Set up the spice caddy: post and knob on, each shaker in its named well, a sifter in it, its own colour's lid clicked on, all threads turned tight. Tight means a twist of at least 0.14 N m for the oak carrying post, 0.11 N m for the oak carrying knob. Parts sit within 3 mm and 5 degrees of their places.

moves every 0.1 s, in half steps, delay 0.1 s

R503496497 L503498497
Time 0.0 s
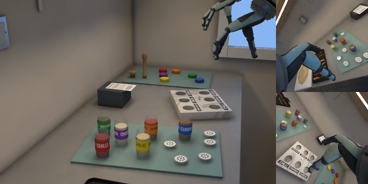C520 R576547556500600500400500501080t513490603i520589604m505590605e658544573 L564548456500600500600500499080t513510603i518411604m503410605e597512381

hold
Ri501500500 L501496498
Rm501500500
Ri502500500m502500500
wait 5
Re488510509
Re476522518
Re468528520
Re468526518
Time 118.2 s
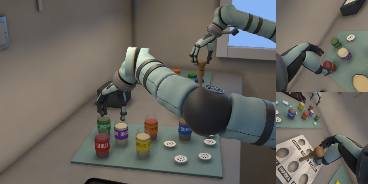C520 R565582563500600500407500463037t513515605i520565606m506565606e653560560 L482596469500600500584500446055t512495604i520427606m505427605e534558388

R501498496500436500500
R501496496500478500500
hold
R505498497502500500500
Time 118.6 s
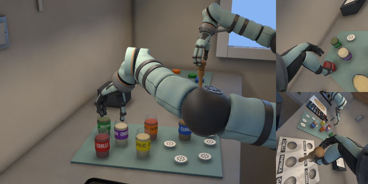C520 R564582563499600499436499423037t513515605i520565606m506564606e641562556 L482596469500600500584500446055t512495604i520427606m505427605e534558388

hold
hold
hold
hold
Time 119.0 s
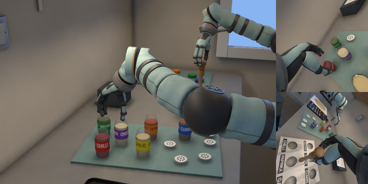C520 R565582563500600500436500423037t513515605i520565606m506564606e641562556 L482596469500600500584500446055t512495604i520427606m505427605e534558388

R501496498500502500500t500505500i500495500m500494500
R501496498500512500500e496514501
R501496498500550500500t500505500i500494500m500494500
R502496500500588500500t501504499i500499499m500499499
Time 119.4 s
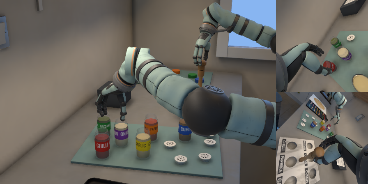C520 R564582563500600500433500425033t512516605i520562606m506561606e641563557 L482596469500600500584500446055t512495604i520427606m505427605e534558388

R504496499500606500500t502512498i499497499m500496498
R503496497500610502500t502517496i499494498m499493497
R501496498500610502500t502517496i499493498
R501496498500610502500t502517496i499491498m500491497
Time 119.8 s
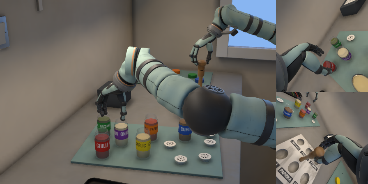C520 R564582563501600501401501490031t512518604i520561605m505561605e656561561 L482596469500600500584500446055t512495604i520427606m505427605e534558388

R501496498500612502500m500491497
R501496496500610502500
R501496498500610500500
R500496498500612500500
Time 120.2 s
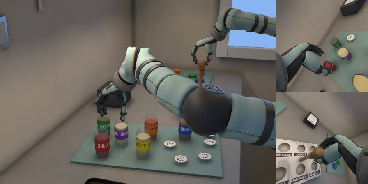C520 R565582563500600500426500567030t512518604i520561605m505561605e655552558 L482596469500600500584500446055t512495604i520427606m505427605e534558388

R499496496502612500500
R501496498501610498500e410446436
R501498498501610498500
R501498498501604498500e411458415
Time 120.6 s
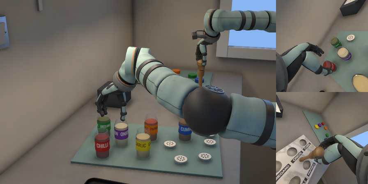C520 R564582563500600499490501599030t512518604i520561605m505561605e640541548 L482596469500600500584500446055t512495604i520427606m505427605e534558388

R501496498502564500500
R501494498502522500500
hold
R504496499
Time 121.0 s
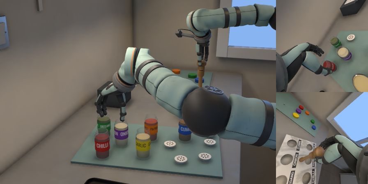C520 R564582563500600500548500588030t512518604i520561605m505561605e629535537 L482596469500600500584500446055t512495604i520427606m505427605e534558388

R503496497500500500500t503512497i499494499m500493498
Rt501504500i500498500m500498500
R502496500500498500500t500499500i500501500m500501500
R502496500500496500500t499499500i500501500m500501500
